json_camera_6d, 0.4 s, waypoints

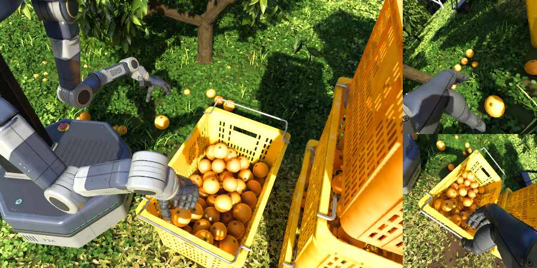R -72 192 691, -5 85 52, 42 -45 78, 31, tips 15 24 124, 21 70 125, 4 70 125, -12 71 122, -28 73 109. L -218 -190 1387, -3 67 74, -91 30 -30, 96, tips 15 12 123, 21 -106 124, 4 -106 125, -13 -107 122, -28 -104 102. Camera 1139, 2 -67 -74
{"right": {"position": [-0.072, 0.192, 0.691], "rotation": [-0.905, -0.258, 0.337, 0.421, -0.454, 0.785], "gripper": 0.031, "thumb": [0.015, 0.024, 0.124], "index": [0.021, 0.070, 0.125], "middle": [0.004, 0.070, 0.125], "ring": [-0.012, 0.071, 0.122], "little": [-0.028, 0.073, 0.109]}, "left": {"position": [-0.218, -0.190, 1.387], "rotation": [0.422, 0.681, -0.599, -0.906, 0.297, -0.301], "gripper": 0.096, "thumb": [0.015, 0.012, 0.123], "index": [0.021, -0.106, 0.124], "middle": [0.004, -0.106, 0.125], "ring": [-0.013, -0.107, 0.122], "little": [-0.028, -0.104, 0.102]}}

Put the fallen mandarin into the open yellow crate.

{"right": {"position": [-0.074, 0.253, 0.760], "rotation": [-0.905, -0.258, 0.337, 0.421, -0.454, 0.785], "gripper": 0.031, "thumb": [0.015, 0.024, 0.124], "index": [0.021, 0.071, 0.125], "middle": [0.004, 0.070, 0.125], "ring": [-0.012, 0.071, 0.122], "little": [-0.027, 0.073, 0.109]}, "left": {"position": [-0.221, -0.127, 1.454], "rotation": [0.422, 0.681, -0.599, -0.906, 0.297, -0.301], "gripper": 0.096, "thumb": [0.015, 0.012, 0.123], "index": [0.021, -0.106, 0.124], "middle": [0.004, -0.106, 0.125], "ring": [-0.013, -0.107, 0.122], "little": [-0.028, -0.104, 0.102]}}
